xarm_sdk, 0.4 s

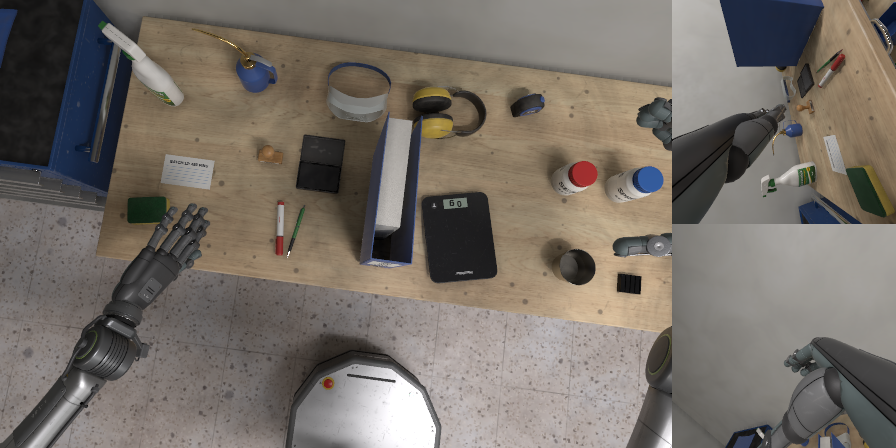R 706 -84 734, 13 97 -22, 99 -11 11, 114, tips 18 -13 147, 25 124 148, 5 125 149, -15 125 145, -33 123 122. L 597 582 226, 63 51 -59, -63 77 0, 35, tips 66 -123 88, 32 -171 115, 5 -182 121, -21 -172 116, -47 -144 104. Camera 569 208 1170, 12 0 -99, 13 -99 1
right.set_servo_cartesian([705.6, -83.6, 733.9, 153.0, -75.9, 110.1])
right.set_gripper_position(850)
right.move_thumb(17.7, -12.7, 147.0)
right.move_index(25.1, 124.1, 148.4)
right.move_middle(4.7, 124.6, 149.1)
right.move_ring(-14.9, 125.1, 144.7)
right.move_little(-33.4, 122.9, 122.4)
left.set_servo_cartesian([596.6, 581.9, 225.8, -179.6, 54.0, -140.4])
left.set_gripper_position(263)
left.move_thumb(66.0, -123.5, 88.0)
left.move_index(31.7, -170.6, 115.3)
left.move_middle(4.9, -182.5, 120.9)
left.move_ring(-21.0, -172.4, 116.0)
left.move_little(-46.7, -144.0, 104.5)

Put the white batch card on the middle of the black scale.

right.set_servo_cartesian([705.7, -83.3, 733.9, 152.6, -76.0, 110.4])
left.set_servo_cartesian([597.4, 593.8, 185.8, -176.3, 38.5, -124.5])
left.set_gripper_position(261)
left.move_index(32.3, -170.7, 115.2)
left.move_middle(4.9, -182.8, 120.6)
left.move_ring(-20.9, -172.6, 115.5)
left.move_little(-47.3, -146.6, 101.0)
